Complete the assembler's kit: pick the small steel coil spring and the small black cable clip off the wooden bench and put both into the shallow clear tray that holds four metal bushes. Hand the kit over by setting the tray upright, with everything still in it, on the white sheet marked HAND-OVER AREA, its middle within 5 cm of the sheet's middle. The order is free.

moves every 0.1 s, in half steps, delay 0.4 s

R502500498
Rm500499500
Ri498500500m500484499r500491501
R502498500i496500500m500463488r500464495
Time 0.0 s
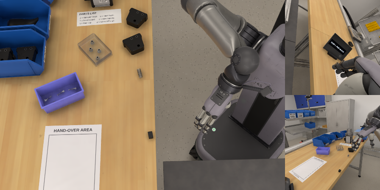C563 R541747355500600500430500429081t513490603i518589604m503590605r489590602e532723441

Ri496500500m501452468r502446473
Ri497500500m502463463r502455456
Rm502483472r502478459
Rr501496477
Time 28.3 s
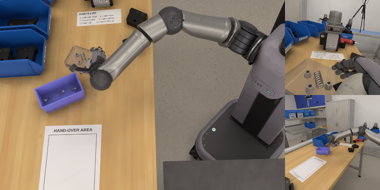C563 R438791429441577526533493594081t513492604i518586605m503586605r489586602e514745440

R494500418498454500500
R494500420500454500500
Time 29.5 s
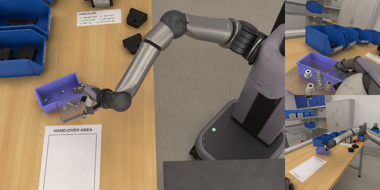C563 R433793387440576476456493589081t513492604i517586604m503586605r489586602e516743434

R492500420498454500500
R490502420498454500500
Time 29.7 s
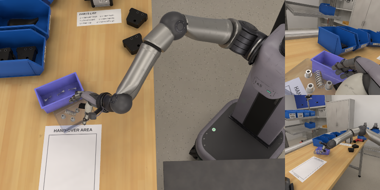C563 R433793382443577470447493584081t513492604i517586604m503586605r489586602e515744433

R490504420498456500500
R488510422500456502500
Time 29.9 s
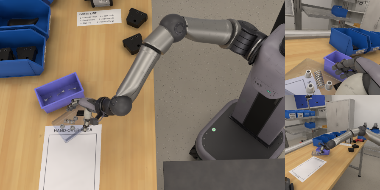C563 R432793375447577463436493577081t513492604i517586604m503586605r489586602e515745432

R484528426500460502500
R480548435500468502500
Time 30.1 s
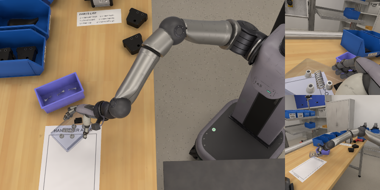C563 R431794367454577455424493565081t513493604i517586604m503586605r489586602e515747429

R477568453500480500500
R477578469
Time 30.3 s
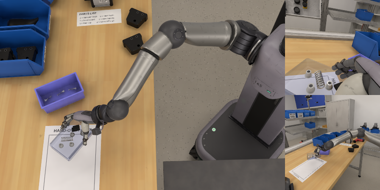C563 R430795360460577449417493555081t513493604i517586604m503586605r489586602e514750427

R484572484
R492558492498498502500
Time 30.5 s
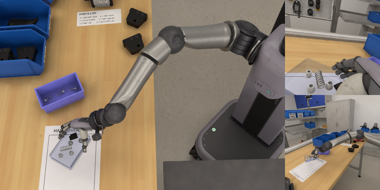C563 R428798354466577446411493546081t513493604i517586604m503586605r489586602e513754423

R498542498
R502532500
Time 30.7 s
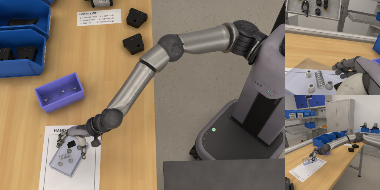C563 R426805350468577445410493542081t513493604i517586604m503586605r489586602e513760419

R502520500
hold
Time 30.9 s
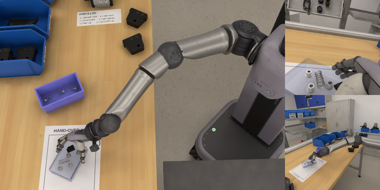C563 R425811349469577444409493542081t513493604i517586604m503586605r489586602e513764417

hold
hold
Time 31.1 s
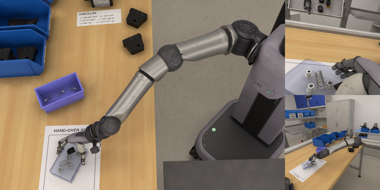C563 R425814349468576444409493541081t513493604i517586604m503586605r489586602e512766417

hold
R504500500t499515502i500490502m500495500r501497501
